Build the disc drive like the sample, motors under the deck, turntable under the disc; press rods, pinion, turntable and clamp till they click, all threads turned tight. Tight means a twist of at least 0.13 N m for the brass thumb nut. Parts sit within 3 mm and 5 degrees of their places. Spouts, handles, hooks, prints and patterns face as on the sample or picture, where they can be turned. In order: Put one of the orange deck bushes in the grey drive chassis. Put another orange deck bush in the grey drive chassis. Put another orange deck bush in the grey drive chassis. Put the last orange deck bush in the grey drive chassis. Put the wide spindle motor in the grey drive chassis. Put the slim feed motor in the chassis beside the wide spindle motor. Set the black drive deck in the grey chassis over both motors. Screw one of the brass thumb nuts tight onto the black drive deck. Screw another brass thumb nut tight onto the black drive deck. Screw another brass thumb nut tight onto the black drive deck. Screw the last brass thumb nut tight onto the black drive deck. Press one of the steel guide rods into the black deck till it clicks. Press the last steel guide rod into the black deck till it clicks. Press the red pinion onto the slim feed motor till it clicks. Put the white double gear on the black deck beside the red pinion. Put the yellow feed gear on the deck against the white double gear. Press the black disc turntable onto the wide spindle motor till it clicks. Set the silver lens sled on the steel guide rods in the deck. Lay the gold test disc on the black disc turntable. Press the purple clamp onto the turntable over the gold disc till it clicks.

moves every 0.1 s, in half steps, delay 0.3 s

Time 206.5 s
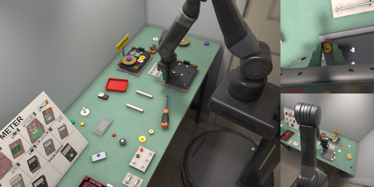C547 R526729482500600500539500592023e549584459

R503498501500392500500
R501498502500390500500
R500498500500390500500
R502500499500392500500
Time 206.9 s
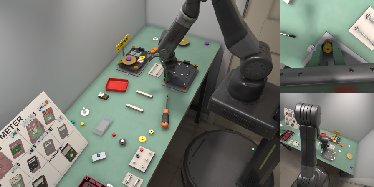C547 R526729482500600500458500591023e549584459

R502500499500392500500
R502498499500390500500
R502498499501390502500
R503498501501392502500
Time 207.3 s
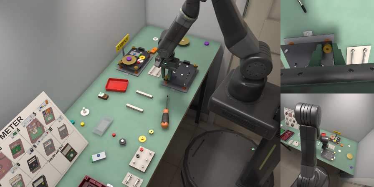C547 R525729482500600500405500531023e549584459

R503500501500392500500
R502500499500392500500
R502498499500400500477
R502498499500442500500
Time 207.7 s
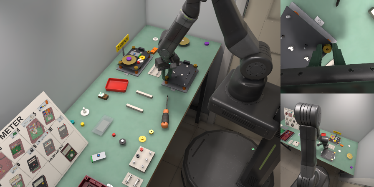C547 R526729482500600500413500450023e549584459

R502500499500494500500
R500500500500548500500
R500500500500586500500
R500500500500602500500
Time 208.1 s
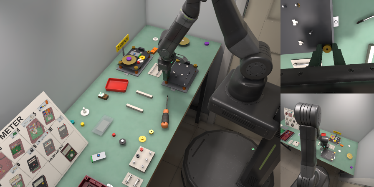C547 R526729482500600500452500412018e549584459

R502500499500606500500
R502500499500604500500
R503500501500604500500
R503500501500604500500
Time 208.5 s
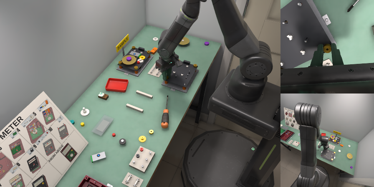C547 R525729482500600500410500457017e549584459

R503500501500604500500
R503500501500604500500
R503500501500606500500
R504500500500606500500
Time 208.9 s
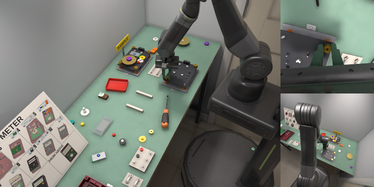C547 R525729482500600500406500534017e549584459

R504500500500604500500
R504500500500604500500
R504500498500604500500
R504500498500604500500
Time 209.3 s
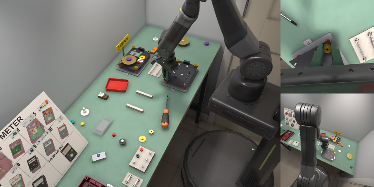C547 R525729482500600500459500591017e549584459

R504500498500606500500
R504500498499606498500
R504500498499606498500
R504500498500606500500
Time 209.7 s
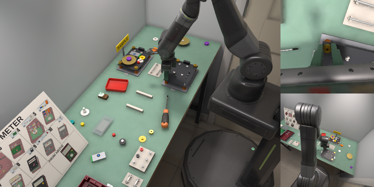C547 R525729482500600500536500593017e549584459

R502500499501606502500
R502498499501608502500
R502498499500608500500
R503498501500606500500
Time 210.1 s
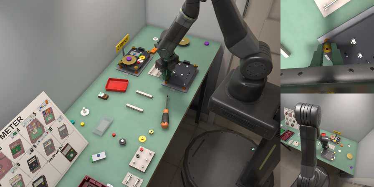C547 R525729482500600500591500541018e549584459

R503500501500606500500
R503500501500606500500
R504500498500598500500
R504498498500564500500
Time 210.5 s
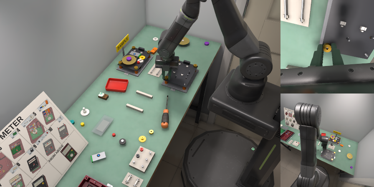C547 R525729482500600500593500463018e549584459

hold
R504498498500504500500
hold
R504498498500506500500
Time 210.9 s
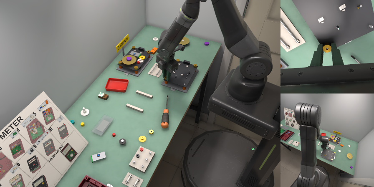C547 R525729482500600500558500419018e549584459

R504498498500532500500
R504498498500556500500
R504498498500544500500
hold
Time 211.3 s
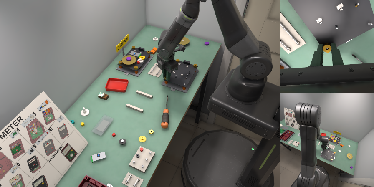C547 R525729482500600500553500415017e549584459

hold
hold
R504500498500502500510
R504500498500500500508
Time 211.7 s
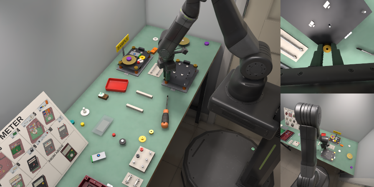C547 R525729482500600500531500405018e549584459

hold
hold
hold
R500498500
hold
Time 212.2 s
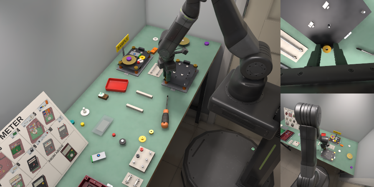C547 R526729482500600500531500405028e549584459

hold
hold
R502486499
R501474497
R500468487500498500500
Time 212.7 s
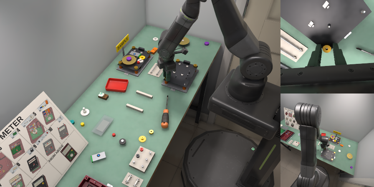C547 R525729482500600500531500405026e549584459

R494470474500492500500
R489480457500478500500
R484488443500462500507
R484494439500446500500
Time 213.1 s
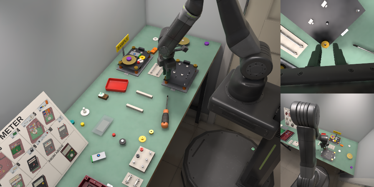C547 R525723479500600500534500406026e554580455

R484496439498432501500
R484498437498420501500
R484498437500412500500
R484498437500410500500
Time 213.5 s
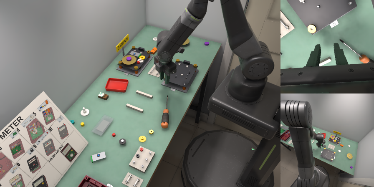C547 R521722466500600500567500426033e554579447

R483498440498410501500
R483500440498410501500
R483500440500410500500
R484498439500410500500
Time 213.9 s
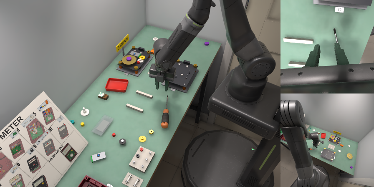C547 R517722452500600500599500485033e554579439

R484498439499410498500
R484500439499410498500
R482500438498410501500
R482498438498410501500
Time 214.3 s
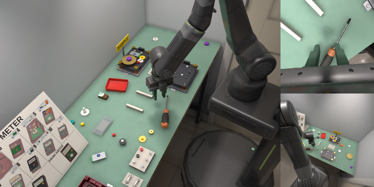C547 R513721439500600501586500551033e554580431

R484500439500408500500
R484502439500408500500
R485504441498412501500
R484510441498420501500
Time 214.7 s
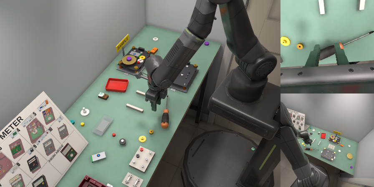C547 R508722425500600501533499594033e553582423

R484516443500430500500
R485526450500446500500
R489532459500460500500
R495528476500476500500
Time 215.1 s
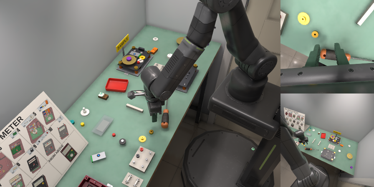C547 R505724411500600500473500596033e551585415

R498520492498490501500
R500510500
hold
hold
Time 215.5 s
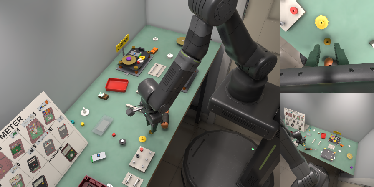C547 R503730405500600500453500589033e547590410

hold
hold
hold
R502500504
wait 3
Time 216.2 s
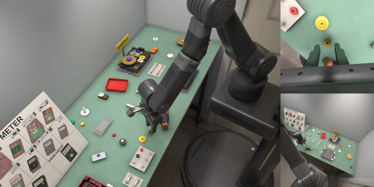C547 R503731405500600500454500589033e547590410

R500508500
R500518500
R502528499
R502530499500500500500
R501524502
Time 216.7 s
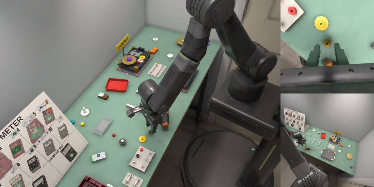C547 R503733406500600500454500589033e545592409

R501514502
hold
R503500501
R503500501500500500467
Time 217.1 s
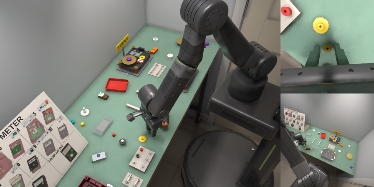C547 R503738405500600500454500589033e542596407

hold
R500498500
hold
hold
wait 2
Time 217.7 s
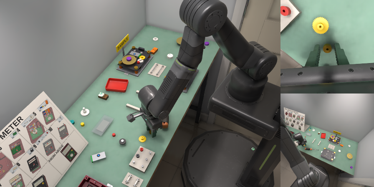C547 R503739405500600500454500589018e542596407

hold
R503484501
R504466503500496500500
R510440513500482500500
R520420528500462500500
R537422555500438500500
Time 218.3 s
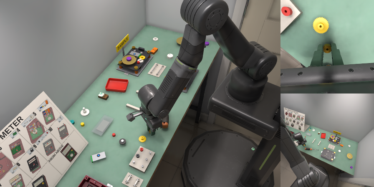C547 R503735405500600500453500588017e544593409

R554440578500418500500
R566466593500408500500
R569486600502404499500
R570496602502402499500
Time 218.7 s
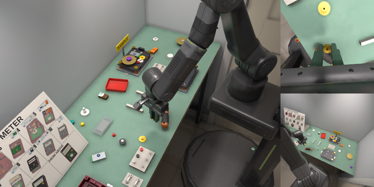C547 R510720417500600500419500559017e557581419

R570498602502402499500
R570500602500400500500
R570500602500400500500
R569502600501402502500
